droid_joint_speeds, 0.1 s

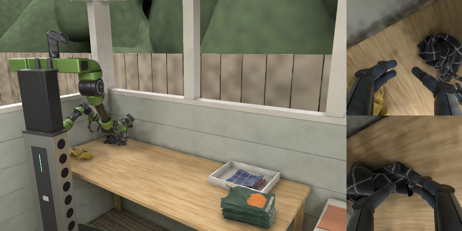R joints -10 26 64 47 -63 114, 667 -22 850, 9 20 -98, -42 -88 -22, 32, tips 0 -26 146, 12 24 147, -12 24 147. L joints 3 9 107 28 -83 135, 571 195 937, 8 2 -100, 70 -71 4, 30, tips 0 24 145, 12 -23 147, -12 -23 146. Torso joints 662. Base. Camera -1321 -1398 1659, 88 40 -25, 40 -91 -2

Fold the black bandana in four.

[0.07, 0.00, -0.22, 0.41, 0.08, -0.38, 0.74, 0.000, 0.000, 0.000, 0.000, 0.000, 0.000, 0.000, 0.000, 0.000, 0.00, 0.00, 0.00, 0.00, 0.00, 0.00, 0.76, 0.000, 0.000, 0.000, 0.000, 0.000, 0.000, 0.000, 0.000, 0.000, 0.000, 0.000, 0.000, 0.00]
